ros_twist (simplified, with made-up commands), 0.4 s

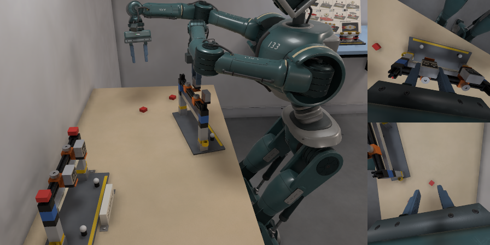R 586 -284 257, -5 26 -97, 98 21 0, 43. L 351 -162 207, 0 0 -100, -22 98 0, 41. Base. Camera 473 1076 734, -5 -86 -51, -100 6 -1

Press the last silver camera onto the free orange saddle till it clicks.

right_twist: {linear: {x: 0.000, y: 0.000, z: 0.000}, angular: {x: 0.00, y: 0.00, z: 0.00}}
right_gripper: {position: 0.043}
left_twist: {linear: {x: 0.000, y: 0.000, z: -0.017}, angular: {x: 0.00, y: 0.00, z: 0.00}}
left_gripper: {position: 0.031}
cmd_vel: {linear: {x: 0.000, y: 0.000}, angular: {z: 0.000}}
